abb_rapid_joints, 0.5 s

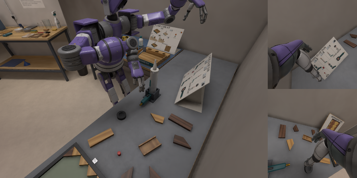R joints 108 51 -93 129 -124 100 -72, 433 -180 1089, 0 1 -100, 85 -53 0, 84, tips 15 -3 124, 24 96 125, 7 96 125, -10 40 66. L joints 106 58 -42 99 74 -109 30, 464 321 1334, 0 0 -100, -100 0 0, 96, tips 15 12 123, 21 -106 124, 4 -106 125, -13 -107 122. Torso joints 509. Base. Camera 789 -593 1546, -52 53 -67, 74 68 -3
T_ROB_R: MoveAbsJ [107.6,50.9,-93.1,129.5,-123.9,100.0,-72.1], vmax, fine, tool0;
T_ROB_R: g_MoveTo 83.6;
T_ROB_R: Set_thumb [15.4,-2.6,124.5];
T_ROB_R: Set_index [23.6,96.1,125.2];
T_ROB_R: Set_middle [6.6,95.9,124.9];
T_ROB_R: Set_ring [-9.9,40.4,66.0];
T_ROB_L: MoveAbsJ [106.1,58.4,-41.6,98.6,74.1,-108.8,29.8], vmax, fine, tool0;
T_ROB_L: g_MoveTo 96.0;
T_ROB_L: Set_thumb [15.0,12.0,123.1];
T_ROB_L: Set_index [21.1,-105.7,124.2];
T_ROB_L: Set_middle [4.0,-106.2,125.3];
T_ROB_L: Set_ring [-12.5,-106.9,121.5];
Set_torso [508.6];
Set_base [0.0,0.0,0.0];

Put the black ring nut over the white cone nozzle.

T_ROB_R: MoveAbsJ [97.0,61.1,-100.8,133.4,-136.2,99.7,-57.9], vmax, fine, tool0;
T_ROB_R: Set_thumb [15.4,-2.5,124.5];
T_ROB_R: Set_index [23.3,95.8,125.1];
T_ROB_R: Set_middle [6.6,96.1,124.9];
T_ROB_R: Set_ring [-9.9,40.4,66.1];
